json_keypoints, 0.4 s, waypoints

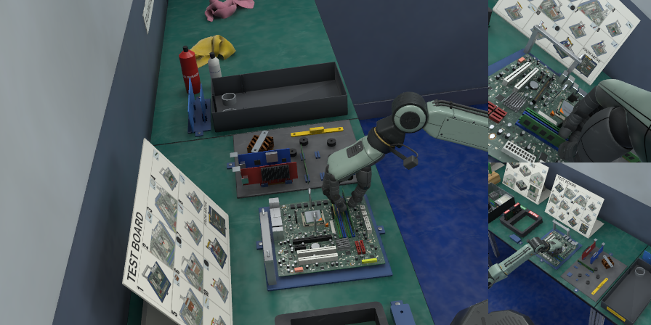R 539 20 46, 6 -1 -100, 98 16 6, 3, tips 18 45 148, 28 66 150, 8 68 149, -14 52 68. Base. Camera 490 1070 991, 20 -77 -61, -98 -16 -12
{"arm": {"points": [531.3, 20.7, 165.5, 527.6, 17.9, 45.0, 550.4, 21.7, 46.5], "thumb": [18.2, 44.7, 148.2], "index": [28.4, 66.4, 149.9], "middle": [7.8, 67.7, 149.4], "ring": [-13.7, 51.7, 67.8]}, "base": [0.0, 0.0, 0.000]}

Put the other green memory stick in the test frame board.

{"arm": {"points": [530.8, 20.0, 170.4, 521.6, 16.2, 49.6, 555.2, 21.8, 51.6], "thumb": [19.2, 39.2, 148.2], "index": [29.7, 72.8, 150.0], "middle": [7.8, 72.1, 149.5], "ring": [-13.6, 48.6, 78.1]}, "base": [0.2, 0.0, 0.000]}
